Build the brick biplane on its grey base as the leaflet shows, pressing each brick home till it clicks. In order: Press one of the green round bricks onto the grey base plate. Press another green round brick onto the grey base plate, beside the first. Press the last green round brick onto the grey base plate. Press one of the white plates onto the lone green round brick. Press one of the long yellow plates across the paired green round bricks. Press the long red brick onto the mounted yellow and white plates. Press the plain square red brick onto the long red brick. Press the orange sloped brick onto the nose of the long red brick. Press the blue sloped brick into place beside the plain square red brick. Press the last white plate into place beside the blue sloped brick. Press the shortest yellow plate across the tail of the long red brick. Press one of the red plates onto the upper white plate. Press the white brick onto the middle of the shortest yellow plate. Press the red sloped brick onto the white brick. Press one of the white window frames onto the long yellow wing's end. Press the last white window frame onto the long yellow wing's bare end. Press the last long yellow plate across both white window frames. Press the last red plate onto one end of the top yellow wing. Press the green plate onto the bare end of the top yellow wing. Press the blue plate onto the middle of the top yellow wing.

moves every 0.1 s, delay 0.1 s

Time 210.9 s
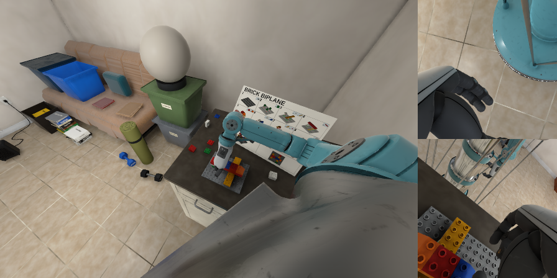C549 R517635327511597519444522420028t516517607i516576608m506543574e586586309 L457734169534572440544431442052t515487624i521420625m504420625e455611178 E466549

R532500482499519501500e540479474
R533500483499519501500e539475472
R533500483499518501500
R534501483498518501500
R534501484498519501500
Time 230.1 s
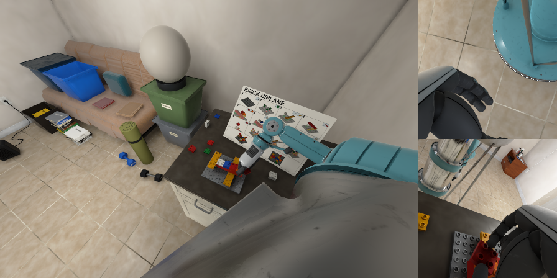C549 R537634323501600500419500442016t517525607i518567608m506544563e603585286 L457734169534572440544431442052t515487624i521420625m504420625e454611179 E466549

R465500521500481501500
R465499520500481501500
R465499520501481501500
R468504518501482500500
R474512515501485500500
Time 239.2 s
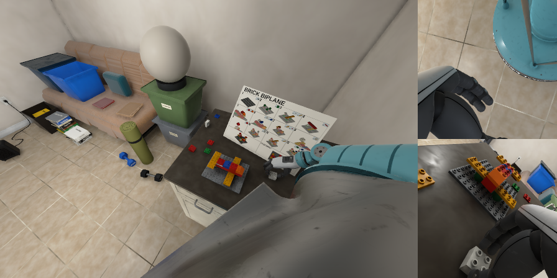C549 R576649326500600500408500538029t515525624i521569625m504569625e605585251 L457734169534572440544431442052t515487624i521420625m504420625e455611178 E466549

Rt503524492i500485495m500495498
Rt504537484i499477491m500490496
R500501500t504536484i499476491
Rt504537483i499473490m500486495
hold
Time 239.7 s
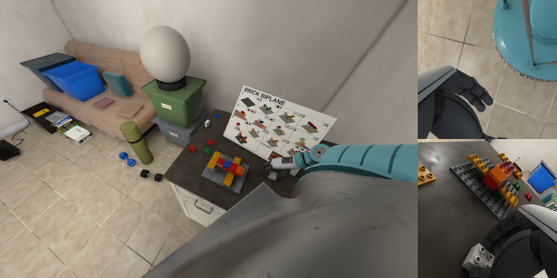C549 R576649326500600500408500538025t515528624i521568625m504569625e605585251 L457734169534572440544431442052t515487624i521420625m504420625e455611178 E466549

hold
R499488500500495500500
R497474500500489500500
R491467502500484500500
R485467504500482500500t504535484i499474490m501487495
R478471505499481500500
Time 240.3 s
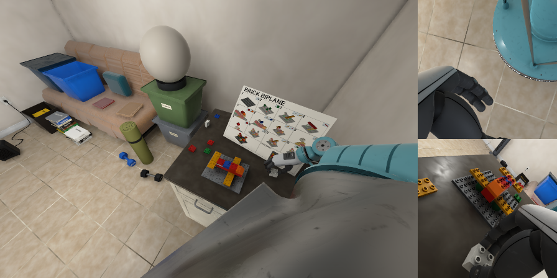C549 R573638326500600501402500522025t515528624i521568625m504568625e610581257 L457734169534572440544431442052t515487624i521420625m504420625e454611178 E466549

R472476506499481500500
R468482507500480500500
R465487508500480501500
R463493509500481501500
R463497509500481500500
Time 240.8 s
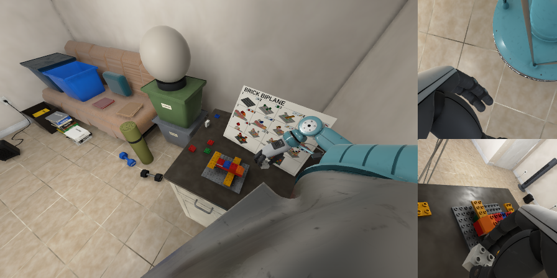C549 R557628330500600500401500486025t515528624i519568625m504568625e611578276 L457734169534572440544431442052t515487624i521420625m504420625e454611178 E466549

R463499508500481500500
R463500508500481501500
R463500508500481501500
R463500508500481500500e474505540
R463500508500481500500e468511536
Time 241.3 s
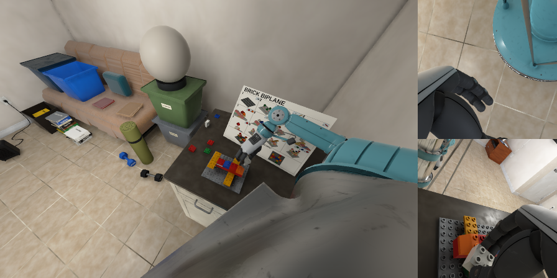C549 R537628334500600500412500453025t515528624i519568625m504568625e603577299 L457734169534572440544431442052t515487624i521420625m504420625e454611179 E466549

R462500508500480501500
R462500508500480501500
R462499509500481501500
R462499509500481500500
R463501508500481500500
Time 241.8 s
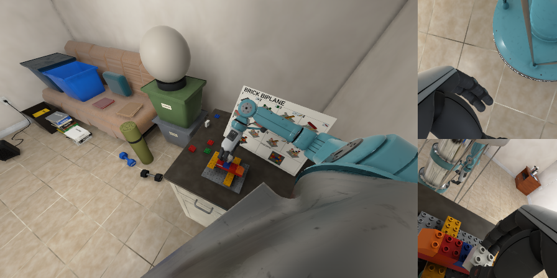C549 R518628338500600500434500425025t515528624i519568625m504568625e581584314 L457734169534572440544431442052t515487624i521420625m504420625e454611179 E466549

R469508507501483500500
R477514505501485500500t503535485
R488511502500491500500
R495504501
hold
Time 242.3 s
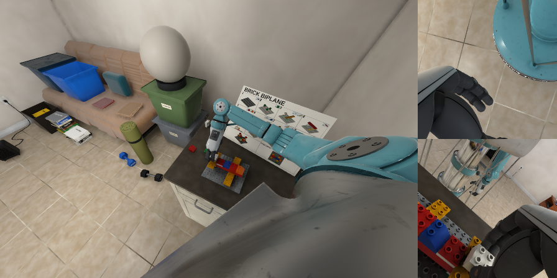C549 R506632341501600500455500411025t514528624i519568625m504568625e566586319 L457734169534572440544431442052t515487624i521420625m504420625e454611179 E466549

R500500500
R501500500
R503502499
R504503499500499501500
R503503499
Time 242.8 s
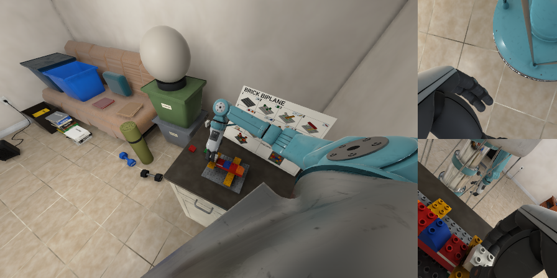C549 R506633341500600500455500411025t514528624i519568625m504568625e567587319 L457734169534572440544431442052t515487624i521420625m504420625e454611179 E466549

R501502500
R500503500
R500504500
hold
hold
R501501500
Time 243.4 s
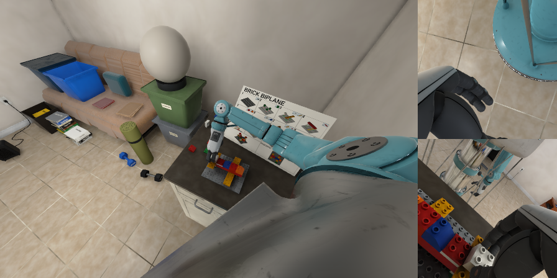C549 R507634341499600500456500410025t514528624i519568625m504568625e567587319 L457734169534572440544431442052t515487624i521420625m504420625e454611179 E466549

R501500500501500501500
R501501500
R501503500
R501504500
hold
hold
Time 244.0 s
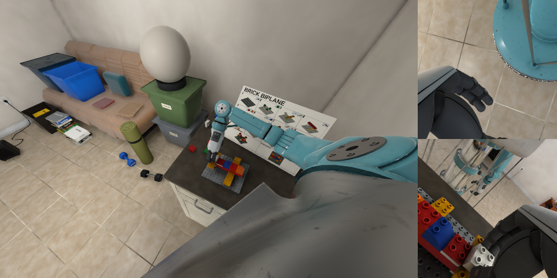C549 R507634341498600501455500410025t514528624i519568625m504568625e568587319 L457734169534572440544431442052t515487624i521420625m504420625e454611179 E466549

R501501500
R501499500501500500500
R501499500
R501499499500499501500
Rt502535485i501473490
R500500500
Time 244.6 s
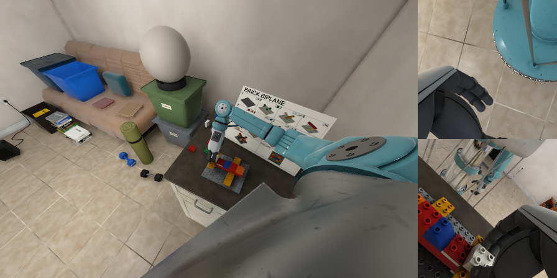C549 R507633340498600501456500410025t514528624i519568625m504568625e568587318 L457734169534572440544431442052t515487624i521420625m504420625e454611179 E466549

hold
R500501500t504535485i499475490
hold
R500502499t507535485i498477491
R501502500
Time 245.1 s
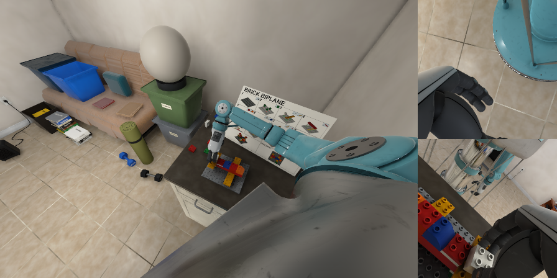C549 R507633340497600501456500410025t511528624i523566625m505569625e569587318 L457734169534572440544431442052t515487624i521420625m504420625e454611179 E466549

R502502501
R500502500
R499502499
Rt508535485
R500502500
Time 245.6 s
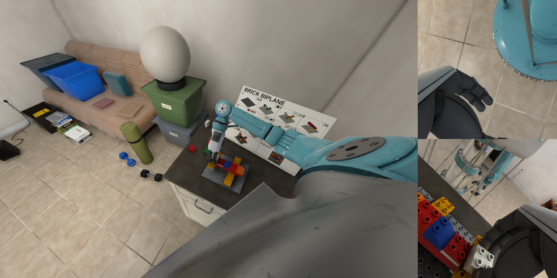C549 R507634340497600501456500410025t511527624i522566625m504569625e568587318 L456734169534572440544431442052t515487624i521420625m504420625e454611179 E466549

hold
R501503500
hold
Rt508535485
hold
hold
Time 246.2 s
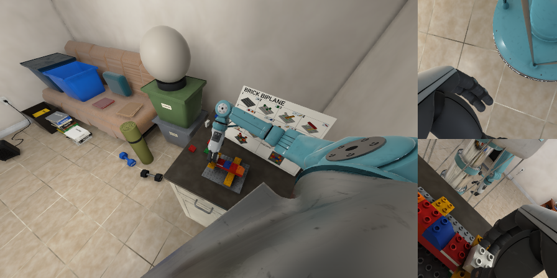C549 R507634341497600501456500410026t513527624i522566625m504569625e568587318 L457734169534572440544431442052t515487624i521420625m504420625e454611179 E466549

R501501500
R501499500501501501500
R501498499501506501500
R501499498500510500500
R501499499500508500500
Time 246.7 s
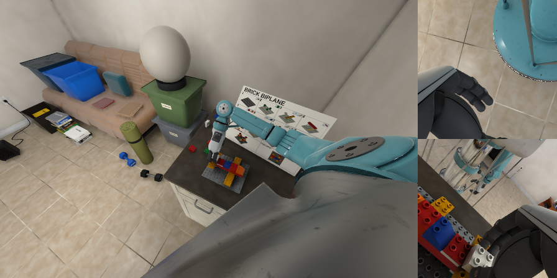C549 R507633340497600502451500413026t515527624i522566625m504568625e571587317 L457734169534572440544431442052t515487624i521420625m504420625e454611179 E466549

Rt507535486m500489496
Ri498478492
hold
R500501500
hold
